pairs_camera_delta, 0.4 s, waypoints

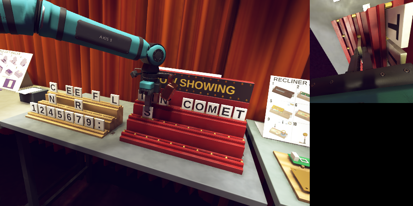R -30 21 750, -9 94 32, 32 -27 91, 7. Camera 400, 9 -94 -32

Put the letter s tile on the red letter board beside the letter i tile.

position x=-1 y=+6 z=+2 rotation rx=+0.0 ry=+0.0 rz=-0.1 grip=-7
